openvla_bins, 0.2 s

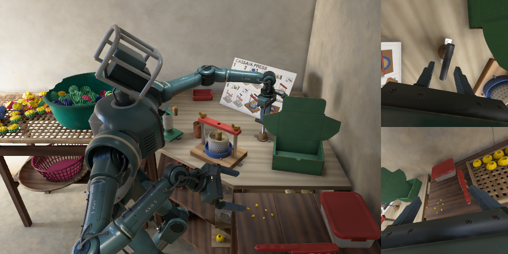R 144 193 986, 88 28 38, 5 75 -66, 110. L 382 -54 1654, 3 84 54, -66 42 -62, 44. Base. Camera 986, -4 -85 -53

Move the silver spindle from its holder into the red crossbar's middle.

128 128 128 128 128 128 255 128 129 129 128 128 128 103 128 128 128
